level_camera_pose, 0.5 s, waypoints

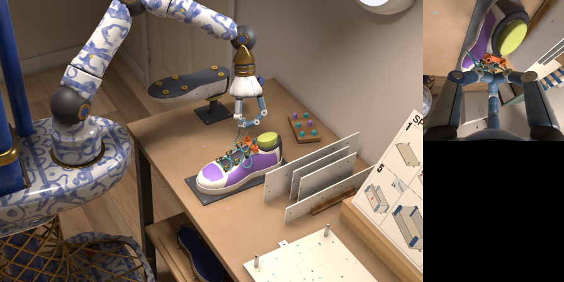R 122 1154 1431, 7 90 -43, 47 -41 -78, 0, tips 0 -8 134, 5 4 132, -8 4 134. Base. Camera 1313, 1 65 76, 100 -2 0
R531788608507590457547459422000t500500500i500500500m500500500 B500500500

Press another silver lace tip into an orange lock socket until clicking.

R532788609507590457547459422000t500505497i496497497m506496496
